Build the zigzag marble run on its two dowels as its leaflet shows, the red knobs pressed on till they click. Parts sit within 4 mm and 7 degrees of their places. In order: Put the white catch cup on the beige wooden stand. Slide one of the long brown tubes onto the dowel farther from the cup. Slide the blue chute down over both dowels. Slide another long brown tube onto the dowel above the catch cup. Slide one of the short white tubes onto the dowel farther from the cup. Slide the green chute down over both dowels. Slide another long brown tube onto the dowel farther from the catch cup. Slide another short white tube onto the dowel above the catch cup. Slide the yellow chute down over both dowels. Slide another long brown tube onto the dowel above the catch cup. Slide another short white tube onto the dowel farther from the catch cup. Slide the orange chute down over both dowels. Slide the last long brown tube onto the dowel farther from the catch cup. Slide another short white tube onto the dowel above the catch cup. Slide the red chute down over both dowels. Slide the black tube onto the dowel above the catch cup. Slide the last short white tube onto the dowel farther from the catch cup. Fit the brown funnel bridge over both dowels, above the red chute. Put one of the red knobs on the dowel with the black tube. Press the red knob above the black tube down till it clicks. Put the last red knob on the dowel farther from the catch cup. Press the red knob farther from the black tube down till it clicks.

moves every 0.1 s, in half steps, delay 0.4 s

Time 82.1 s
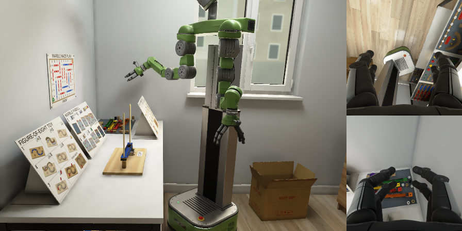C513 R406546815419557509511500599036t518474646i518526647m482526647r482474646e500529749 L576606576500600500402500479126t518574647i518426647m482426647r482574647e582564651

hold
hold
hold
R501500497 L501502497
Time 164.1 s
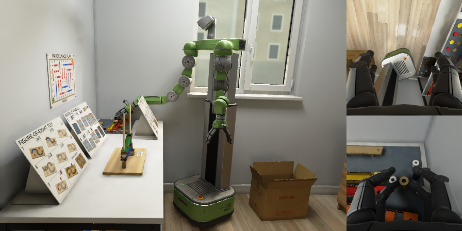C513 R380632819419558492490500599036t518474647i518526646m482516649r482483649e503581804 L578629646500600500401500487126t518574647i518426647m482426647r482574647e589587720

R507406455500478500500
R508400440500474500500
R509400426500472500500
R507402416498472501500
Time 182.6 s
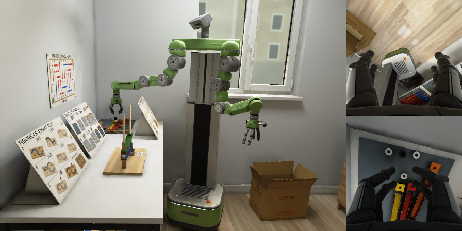C513 R376624815495598520596499527036t518474647i518526646m482526647r482474647e447547770 L635629655500600500433500426126t518574647i518426647m482426647r482574647e596587718

R501530498501502503500
R501542496
R501546496
R501542498
R503534499
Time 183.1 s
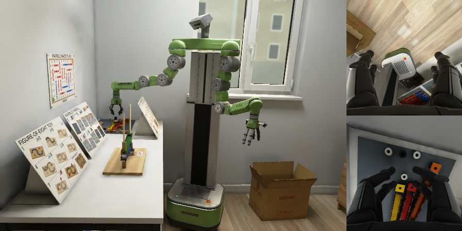C513 R376626815495598520596499527036t518474647i518526646m482526647r482474647e447547770 L635629655500600500433500426126t518574647i518426647m482426647r482574647e596587718

R503524499
R502514501
R502508501
hold
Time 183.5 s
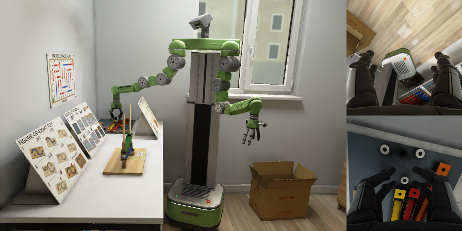C513 R376635815495598520596500526036t518474647i518526646m482526647r482474647e446549770 L635629655500600500433500426126t518574647i518426647m482426647r482574647e596587718

hold
hold
hold
hold
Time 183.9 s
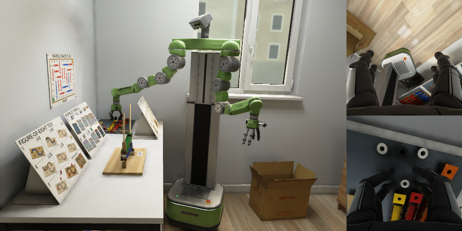C513 R376639815494598520596500526036t518474647i518526646m482526647r482474647e444549771 L635629655500600500433500426126t518574647i518426647m482426647r482574647e596587718

R501498496
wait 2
R503498499
hold
Rm500491500r500510500
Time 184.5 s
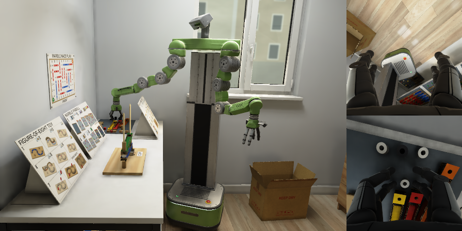C513 R376639815494598520596500526036t518474647i518526646m482526647r482474647e445550771 L635629655500600500433500426126t518574647i518426647m482426647r482574647e596587718

Rm500490500
Rm500490500r500511500
Rm500491500r500508500
Rm500490499r500509499
Rm500488498r500513497
Rm500487497r500514497
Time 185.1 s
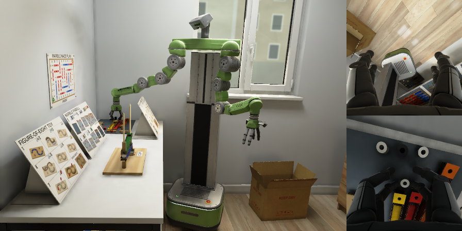C513 R376639814494598520596500526036t518474647i518526646m482519647r482482647e445550770 L635629655500600500433500426126t518574647i518426647m482426647r482574647e596587718

hold
Rr500513496
Rm500487496
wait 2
R504490499
R504478499
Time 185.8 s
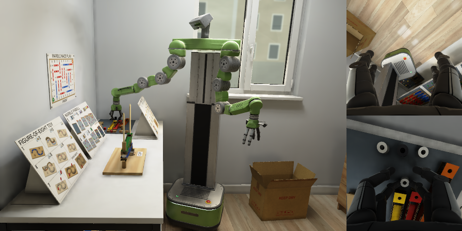C513 R376639814494598520596500526036t518474647i518526646m482517649r482485649e445550771 L635629655500600500433500426126t518574647i518426647m482426647r482574647e596587718

R501458496500498500500
R500446487500492500500
R500446466498484499500
R497452444498476499500
R496458424500468500500e526514458
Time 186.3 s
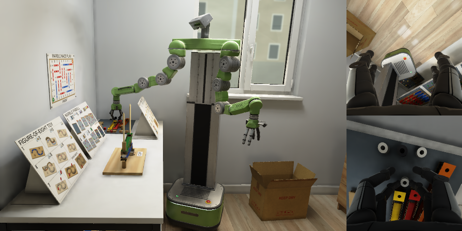C513 R376636814494598520596500526036t518474647i518526646m482517649r482485649e446550770 L635629655500600500433500426126t518574647i518426647m482426647r482574647e596587718

R496464411501464498500e527518455
R497468403501462498500e527516455
R499468397498460499500
R505470393498460499500
